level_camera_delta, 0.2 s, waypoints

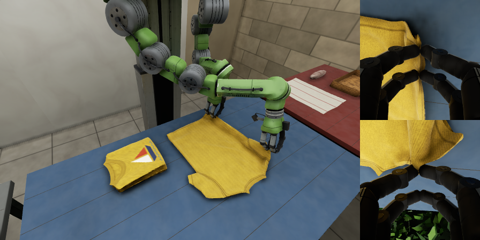R 398 530 421, 19 93 -32, 80 4 60, 0, tips 18 -8 144, 18 7 143, -18 4 143, -18 -5 143. L 195 562 677, 0 100 0, 77 0 63, 0, tips 19 7 144, 18 -8 143, -18 -8 143, -18 7 144. Base. Camera 612, 2 67 74, 100 -2 0

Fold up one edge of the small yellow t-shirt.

R457489469503501502500t500523486i500468479m500469479r500530480 L476492484500496500500t500478486i500533478m500533478r500467477 B500500500
